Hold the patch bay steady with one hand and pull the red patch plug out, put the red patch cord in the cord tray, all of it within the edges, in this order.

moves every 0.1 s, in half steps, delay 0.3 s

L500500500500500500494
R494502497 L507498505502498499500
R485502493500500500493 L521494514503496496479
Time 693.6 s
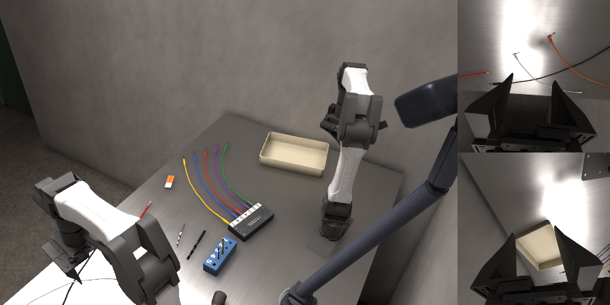C539 R604694508501600500436501423075 L424701385501600500436500423075

R464506481500502500500 L547488527507492492500
R440508469500502500493 L577478545511488487463
R417510456498502501500 L599472560516484484500
R400514450499504503493 L612472567517482481480
R388520445 L622478568518480479500
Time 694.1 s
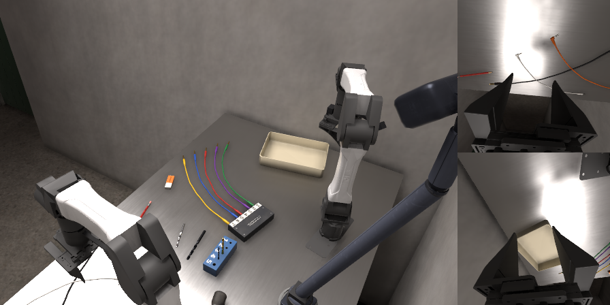C539 R602695507501600500436501423068 L427700387503600502438503422066

R382524442498504501493 L624484569518480479488
R381524440498504501500 L623490572518478479500
R380524438498504501493 L623494574518478479496
R380522435498504501500 L625498578518478479500
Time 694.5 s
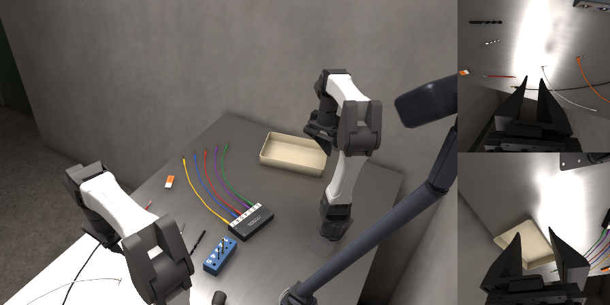C539 R586697499500600500434500425054 L445696398512598513447517417024

R382520435498504501493 L626500577518478479500
R380518435499506503500 L625504578518480479500
R380520438498506501493 L623508579518480479494
R381524437 L615518574517480481500
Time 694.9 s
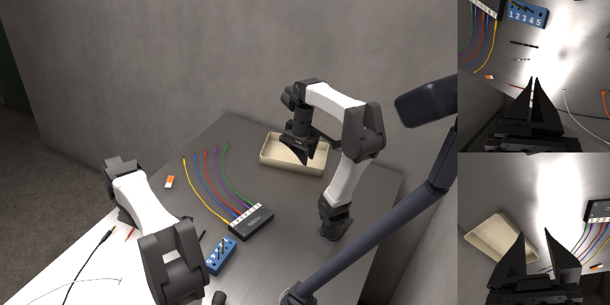C539 R565701490499600498433498426040 L465696410522594525460532414006

R380524435498504501494 L608528569515482482500
R383522436499504503500 L602536561513486486500
R385524440499504503496 L596542559511488487500
R396528447 L591548553510490490500
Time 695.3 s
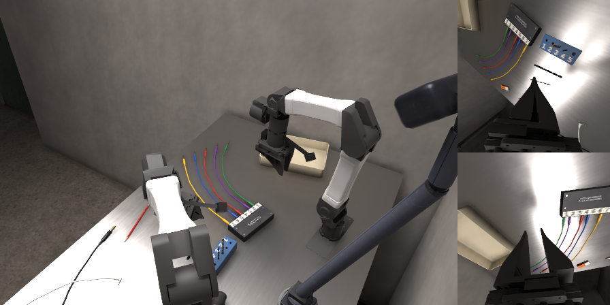C539 R545705479498600498431497427026 L486697424529588539475546415000

R407534455498502501500 L586554553509490491500
R425540463498502501500 L571550543505492493500
R441546471 L554538532
R454550479 L533524518501496497500
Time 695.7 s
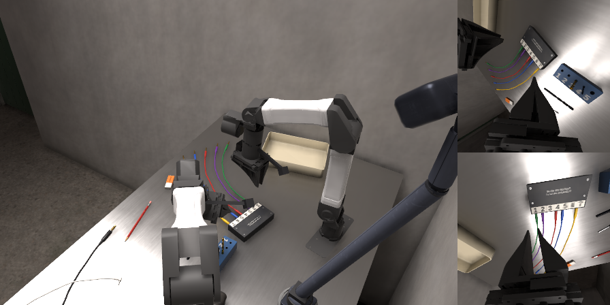C539 R525709469497600497430496429016 L503703434533582548486554417000

R464546483
R474540487 L507510501
R484530488
R492520493
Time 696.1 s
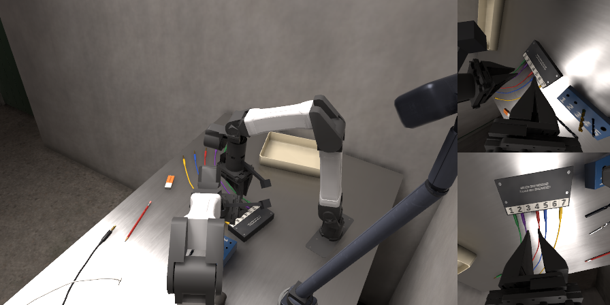C539 R514716464496600497429495429016 L513709440534579551491557418000

hold
hold
hold
R504510498499502498500 L504518507
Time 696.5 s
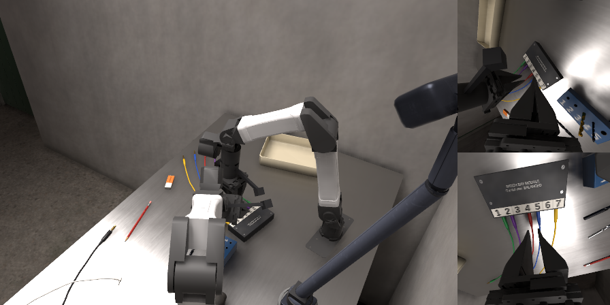C539 R511721462496600497429495429016 L513710441534579552491557419000

R505516497 L505532513496500500500
R510524497496504497500 L510552522492498502500
R511530499495506496500 L513564532489498501500
R511534499495508496500 L515570540491498500500
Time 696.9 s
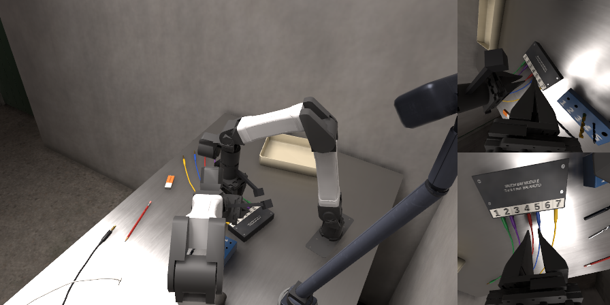C539 R511722462496600497429495430016 L514711441534579552491557419000

R511534499495508496500 L516574541491498500500
R509532500496506497500 L514570534494498501500
R504530500496504497500 L512564526494498501500
R503528501 L507548517
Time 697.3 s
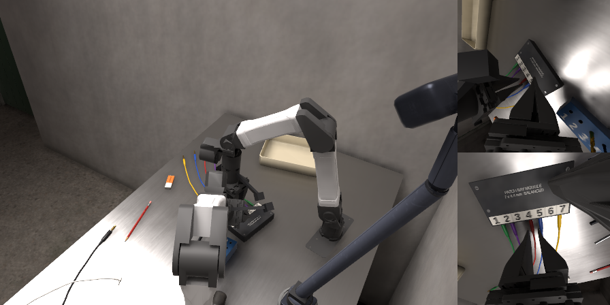C539 R512727462498600495427495432016 L516722446533582547492552415000

R502526499 L503534510498500501500
R502522499 L500530500495500503500
R502518499 L496540489489500506500
L492556473481498508500
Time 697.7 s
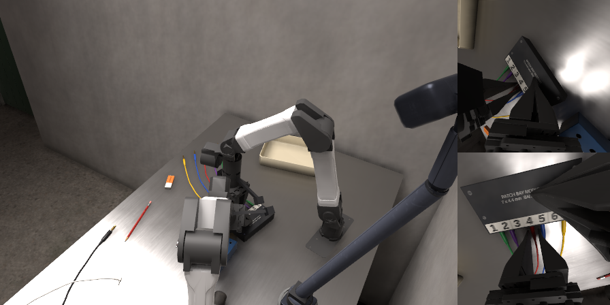C539 R513731462499600493425494434016 L517731450532583545492550414000

L488572457474498510500
L483592439466498512500
L479608425459498516500
L482610421456498515500
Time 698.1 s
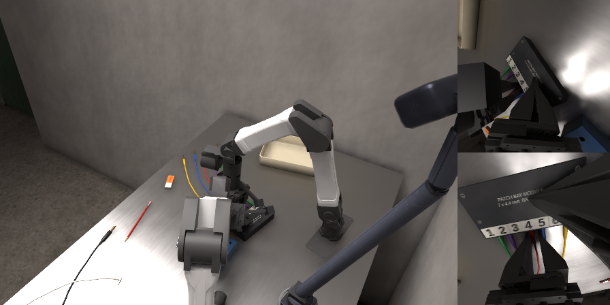C539 R513733462499600493425494434016 L517731450531584545492550414000

L479610420456498515500
hold
hold
R504504503500502500484
R506502503
R506502503
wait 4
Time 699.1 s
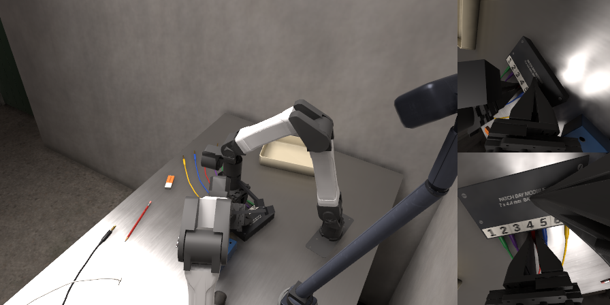C539 R514733463499600494425495434007 L517731450531584545492550414000

R477500517508502510500 L481638378437502518500
R452498533516502521500 L483664336420506521500
R426496552523504530500 L488678299404508521500
R401492570530504543500 L494688268392512520500
R380484584538506552500 L500694249385514519500
R361476596544508560500 L506694237381516515500
R353474603546508564500 L509690237381518515500
R347472609547508565500 L512682238382518514500
R343470613
R339468618
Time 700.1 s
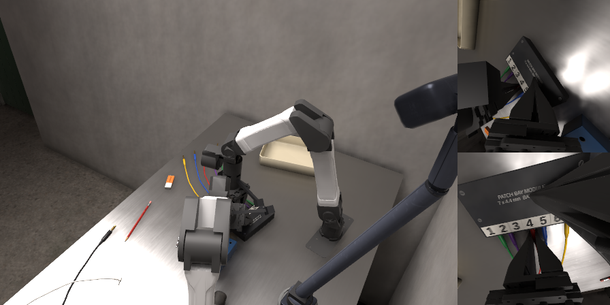C539 R512733464496600496425494434007 L516734448530586542490546412000

R336468621
R335468624 L512678243386518512500
R347470616544508560500 L514670260392516511500
R397476574527504537500 L515660286403514510500
R461492533509500509500 L515634339424510507500
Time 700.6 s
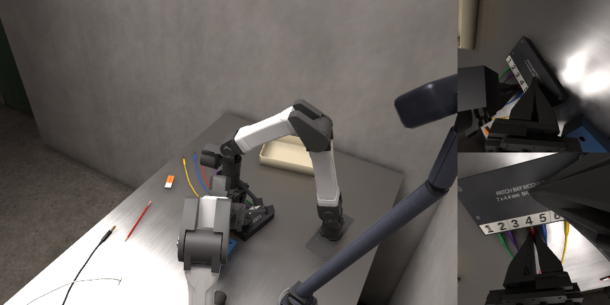C539 R511733465495600497425494434007 L516734448530586541490546412000

R493502513499500494500 L513604390446508505500
R501502511 L512602398448506505500
L510602397449508507500
R498496505500500500500
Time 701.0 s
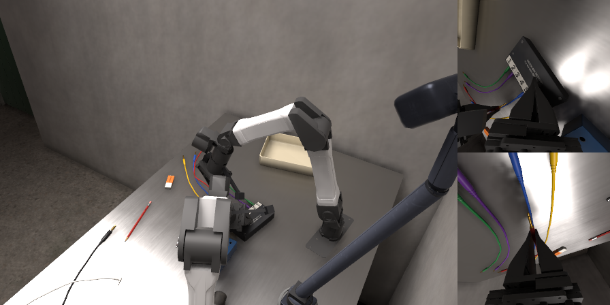C539 R493729479472595513426487434007 L517732449532585543491548413000

hold
hold
R499486507500500496500 L508596407454506507500
R500470513499500494500 L507584421460506506500
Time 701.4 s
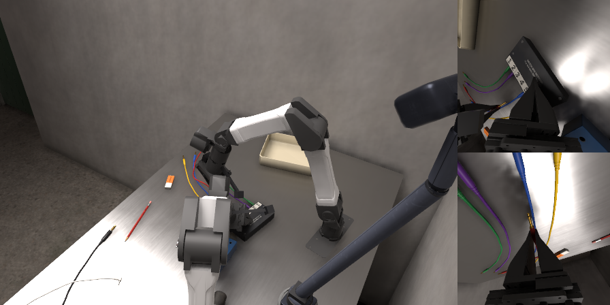C539 R493729479475596512425489435007 L517731450532584544492549413000

R502446529500500500500 L506564444472504504500
R506426549502500508500 L503540469484502504500
R511412574508500514500 L498516480492500502500
R512402594514500517500 L493490488497500504510
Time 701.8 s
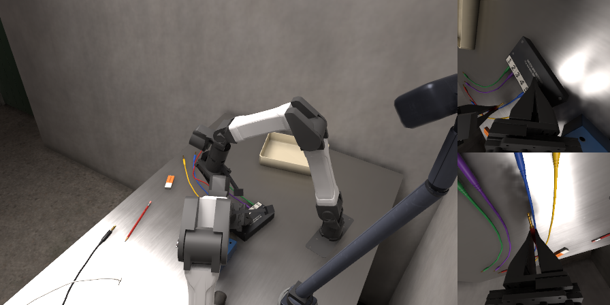C539 R493727480477597511425490435007 L517731450533584544492549413000

R513394611520498521500 L487464480497500504500
R515392619525496521500 L482442467497500504520
R517394627530496518500 L476424461
R518398629534496516500 L467412461501498502517
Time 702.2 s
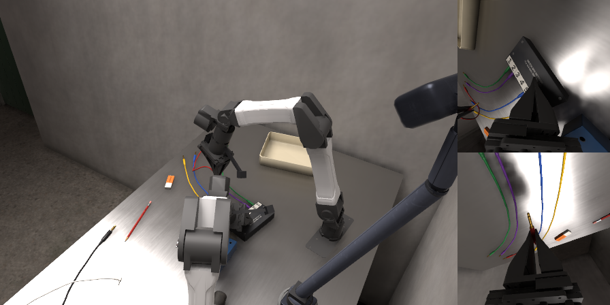C539 R494714491472595514425488434007 L517730451533583546493550414007

R519396631537494514500 L466412459
R521396634541496512500 L469418460500500500507
R522398636544496510500 L477432467
R523402633547498511500 L485448476
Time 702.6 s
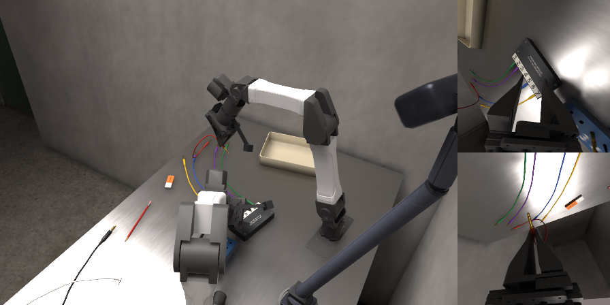C539 R497697512461588529428491431007 L514719445532584544492549413043

R522400627553498514500 L491468484
R519396617557500517500
R514390597556500515500
R513378575554500516500 L498490501
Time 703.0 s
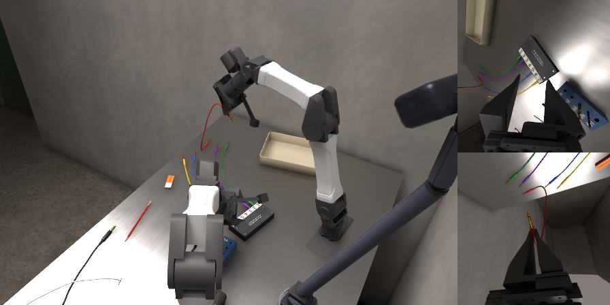C539 R500679535454575548430504428007 L509708439532584544492549413050

R524358548552500515500
R539342529548500513500
R558332514544502506500
R574338503540504499500
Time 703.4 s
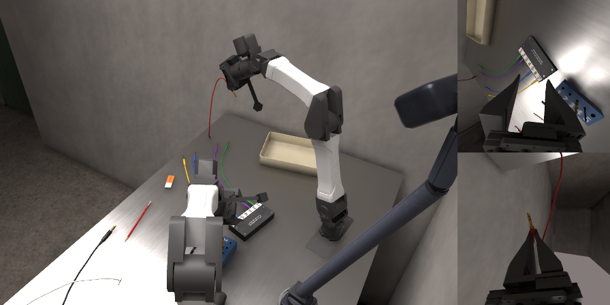C539 R503664552449553568430520432007 L509707438532584544492548413050

R592376484528506489500
R606420465514506479500
R616458450502508470500
R622480440497508465500
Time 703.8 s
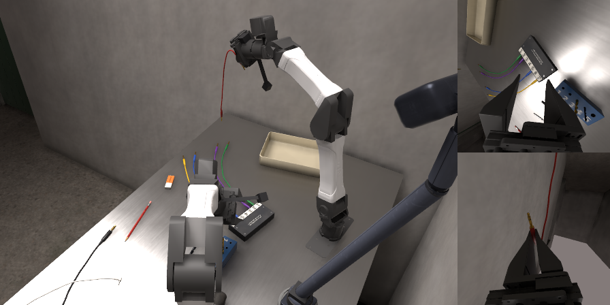C539 R511639556448533579429534439007 L509707438532584544492548413050

R624490439496508463500 L498492501
R625492441499508464500
R622494445502508467500
R617498447507510467500
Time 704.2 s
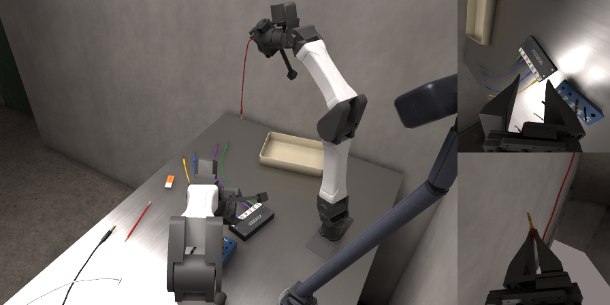C539 R529630549457538582433548443007 L509707438532584544492548413050

R615498448509510466500
R614498449510510465500
R614500449509510463500
R615502451507512462500
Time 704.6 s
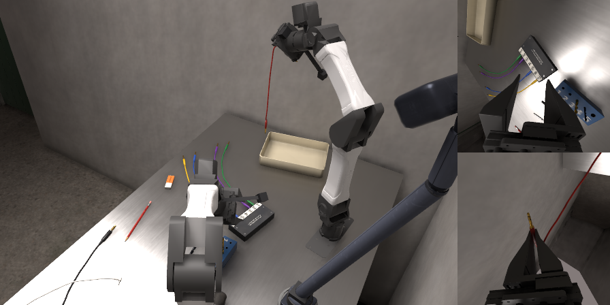C539 R550629540470545584441561447007 L509707438532584544492548413050

R612502450506512460500
R609500449505514459500
R602500449503514460500
R593500454499514462500
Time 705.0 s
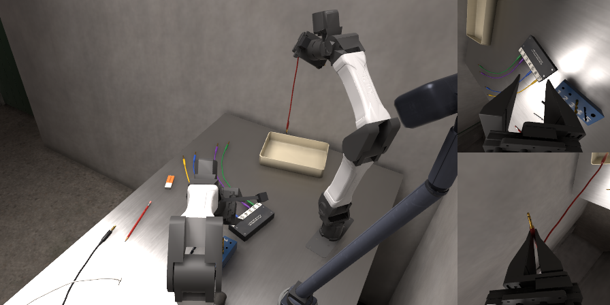C539 R569630531485545588453575453007 L509707438532584544492548413050

R580500459498512467500
R568500465498512471500
R544500476
R523500488500504491500
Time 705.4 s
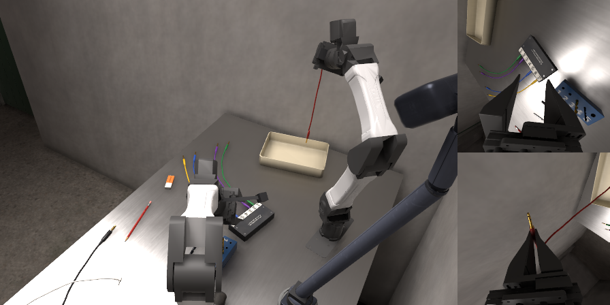C539 R587630523504545589468585458007 L509707438532584544492548413050

R509498495
hold
hold
hold
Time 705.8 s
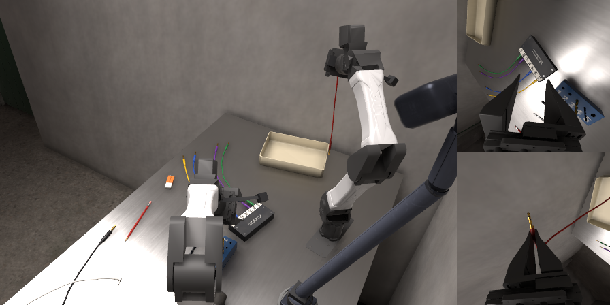C539 R596630518514545588477588458007 L509707438532584544492548413050

hold
hold
hold
hold
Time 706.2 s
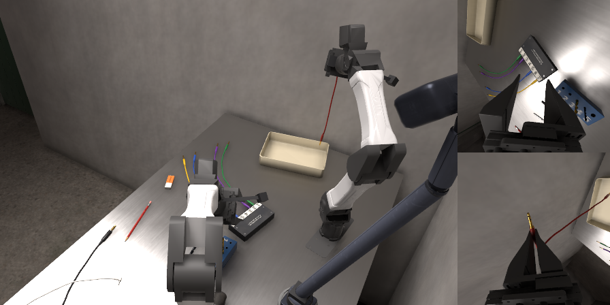C539 R596630518514545588477588458007 L509707438532584544492548413050

hold
hold
hold
hold
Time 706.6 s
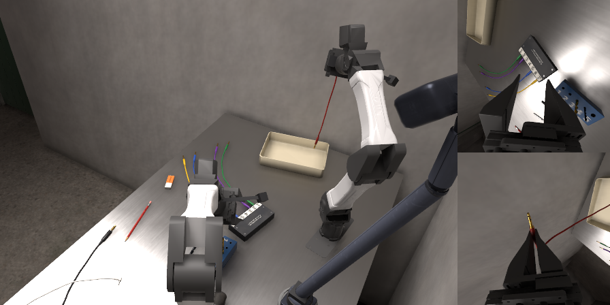C539 R596630518514545588477588458007 L509707438532584544492548413050

hold
hold
hold
hold
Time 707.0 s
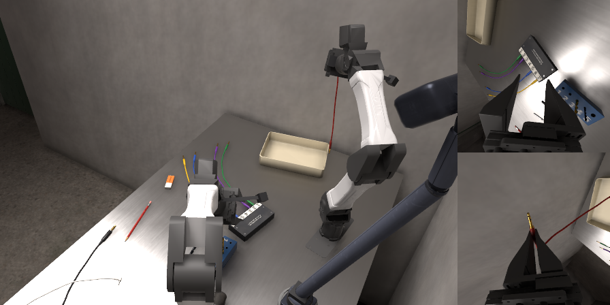C539 R596630518514545588477588458007 L509707438532584544492548413050

hold
hold
hold
hold
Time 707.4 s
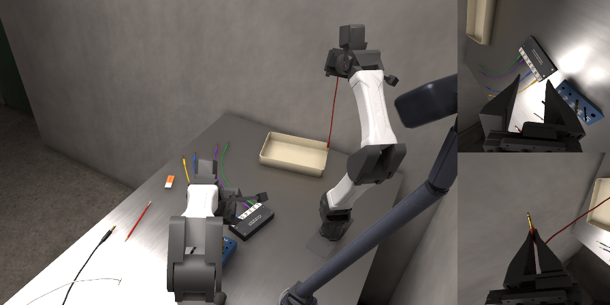C539 R596630518514545588477588458007 L509707438532584544492548413050

hold
hold
hold
hold
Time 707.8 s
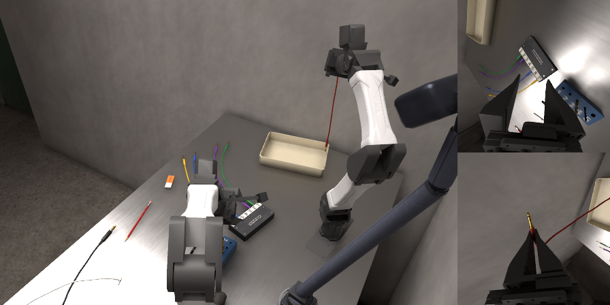C539 R596630518514545588477588458007 L509707438532584544492548413050

hold
hold
hold
hold
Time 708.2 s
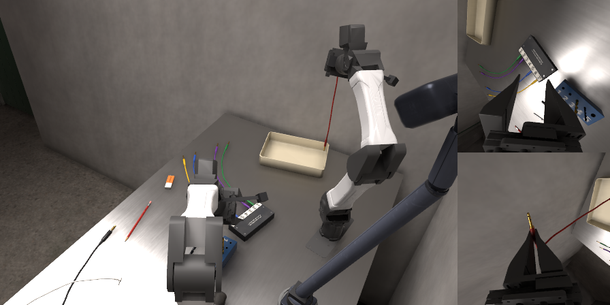C539 R596630518514545588477588458007 L509707438532584544492548413050

hold
hold
hold
hold
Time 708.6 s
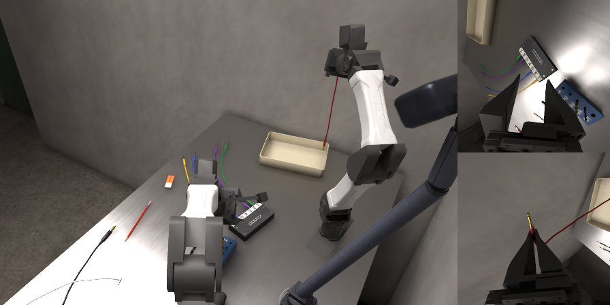C539 R596630518514545588477588458007 L509707438532584544492548413050

hold
hold
hold
hold
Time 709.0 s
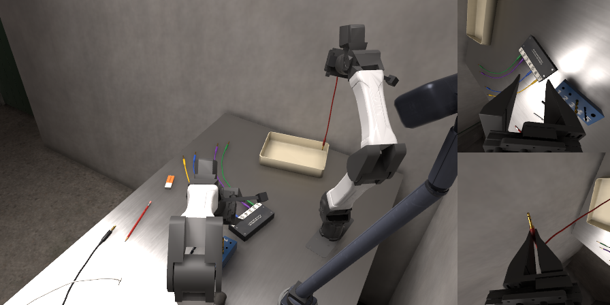C539 R596630518514545588477588458007 L509707438532584544492548413050

hold
hold
hold
hold
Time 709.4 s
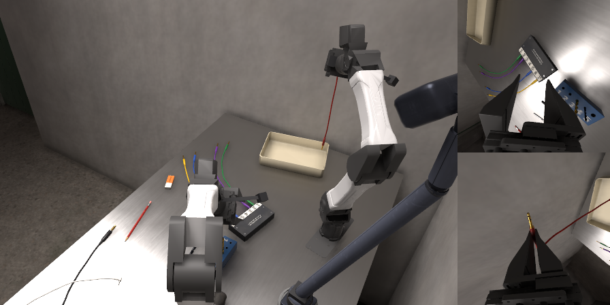C539 R596630518514545588477588458007 L509707438532584544492548413050

hold
hold
hold
hold
hold
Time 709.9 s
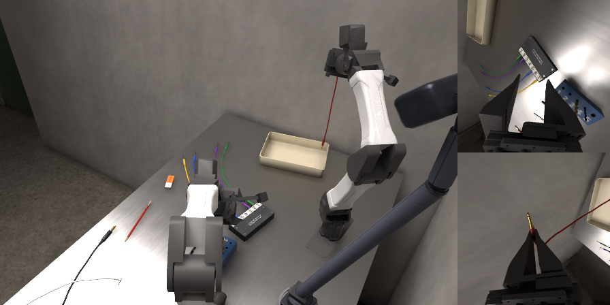C539 R596630518514545588477588458007 L509707438532584544492548413050

hold
hold
hold
hold
hold
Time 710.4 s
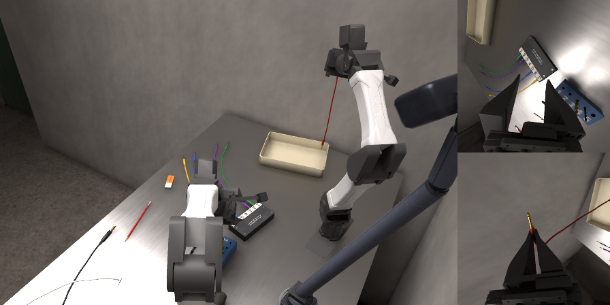C539 R596630518514545588477588458007 L509707438532584544492548413050

hold
hold
hold
hold
hold
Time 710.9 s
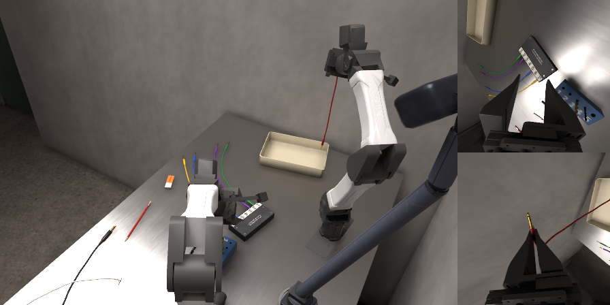C539 R596630518514545588477588458007 L509707438532584544492548413050

hold
hold
hold
hold
hold
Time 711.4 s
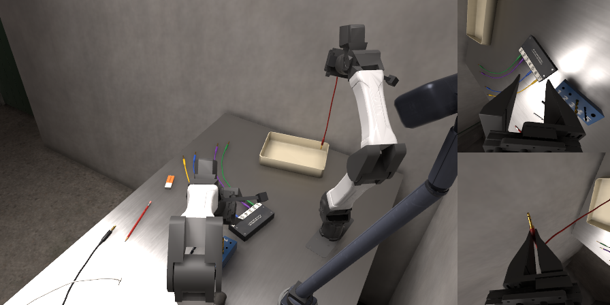C539 R596630518514545588477588458007 L509707438532584544492548413050

hold
hold
hold
hold
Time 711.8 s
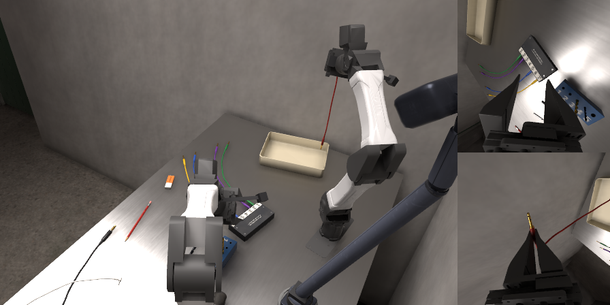C539 R596630518514545588477588458007 L509707438532584544492548413050

hold
hold
hold
hold
hold
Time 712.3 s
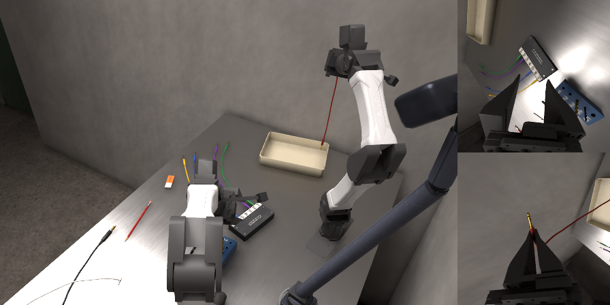C539 R596630518514545588477588458007 L509707438532584544492548413050

hold
hold
hold
hold
